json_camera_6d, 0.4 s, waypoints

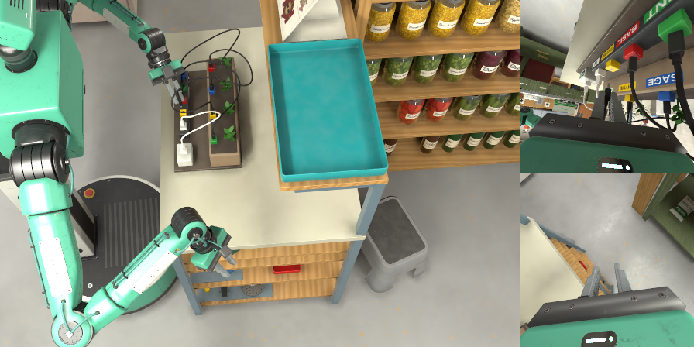R -86 253 1510, 42 61 67, -44 79 -43, 28. L -274 -250 1881, 40 89 21, 87 -44 24, 11. Base. Camera 1649, -1 -48 -88
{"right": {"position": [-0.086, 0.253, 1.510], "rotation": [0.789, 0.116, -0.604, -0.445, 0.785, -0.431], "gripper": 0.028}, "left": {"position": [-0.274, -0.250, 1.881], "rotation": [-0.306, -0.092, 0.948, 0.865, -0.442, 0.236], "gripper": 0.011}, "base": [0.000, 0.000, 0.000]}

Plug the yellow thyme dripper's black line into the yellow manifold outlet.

{"right": {"position": [-0.086, 0.253, 1.510], "rotation": [0.789, 0.116, -0.604, -0.445, 0.786, -0.430], "gripper": 0.028}, "left": {"position": [-0.274, -0.249, 1.880], "rotation": [-0.305, -0.092, 0.948, 0.866, -0.442, 0.236], "gripper": 0.005}, "base": [0.000, 0.000, 0.000]}
